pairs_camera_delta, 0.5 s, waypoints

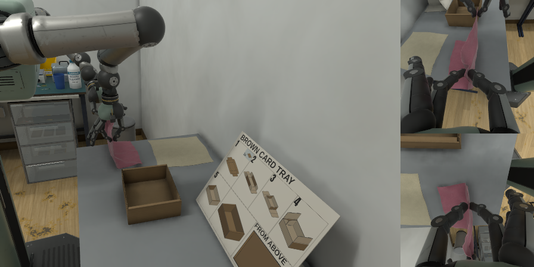R -340 15 1085, -8 89 45, -91 12 -40, 0, tips 0 -7 147, 23 78 145, 0 10 148, -23 87 141. L -425 -79 1254, 43 86 -27, -87 31 -37, 0, tips 0 10 146, 23 -89 140, 0 -8 149, -23 -78 145. Base. Camera 670, 8 -89 -45

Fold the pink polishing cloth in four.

R: position x=+56 y=-59 z=-8 rotation rx=-0.3 ry=+0.0 rz=-0.1 grip=+1 thumb thumb_x=+0 thumb_y=+13 thumb_z=-6 index index_x=+0 index_y=+1 index_z=+0 middle middle_x=+0 middle_y=-17 middle_z=-7 ring ring_x=+0 ring_y=+0 ring_z=+0 | L: position x=+55 y=-59 z=-10 rotation rx=-0.1 ry=+0.4 rz=+0.3 grip=+1 thumb thumb_x=+0 thumb_y=-11 thumb_z=-4 index index_x=+0 index_y=-1 index_z=-1 middle middle_x=+0 middle_y=+17 middle_z=-8 ring ring_x=+0 ring_y=+0 ring_z=+0 | base forward=+0 left=+0 turn_left=+0.0
